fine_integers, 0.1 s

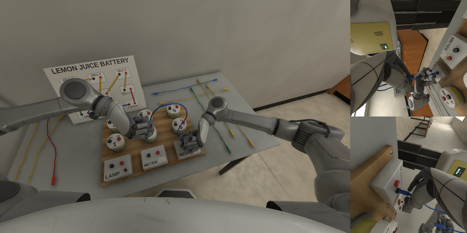R 366 -15 83, -14 89 -42, -99 -15 0, 8, tips 17 33 122, 18 69 124, 7 47 77, -11 45 69. L 365 95 227, 38 -74 -55, 89 46 0, 0, tips 18 -40 122, 19 -62 123, 7 -48 67, -11 -46 60. Base. Camera 130 4 614, 59 2 -81, 4 -100 0
36634,-1494,8251,-16615,14232,10570,838,1684,3321,12192,1825,6886,12351,701,4673,7702,-1114,4514,6865,36530,9544,22720,11622,19000,-6200,0,1803,-4039,12170,1887,-6215,12312,708,-4831,6741,-1112,-4643,6010,0,0,0

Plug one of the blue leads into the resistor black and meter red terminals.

36670,-2232,9325,-16594,14203,10570,1129,1665,3073,12201,1812,6974,12353,699,4670,7945,-1112,4347,7087,35759,9306,20979,11035,19139,-6021,0,1754,-5140,11770,2086,-5023,11714,706,-4806,6822,-1109,-4589,6020,-5,-18,-5
